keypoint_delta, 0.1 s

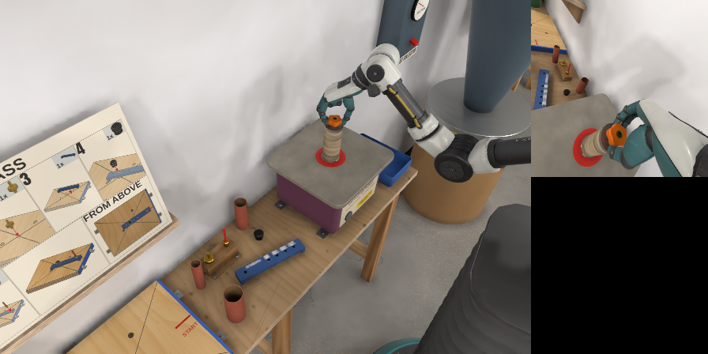R 186 764 973, 0 100 1, -98 0 19, 33, tips 15 23 124, 25 70 125, 6 71 125, -10 41 57, -22 41 52. Base. Camera 1099, -2 72 70, 100 2 0

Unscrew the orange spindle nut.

R501500501482500520513500474t503532488i497482495m499482493r499501499l500501499 B500500500
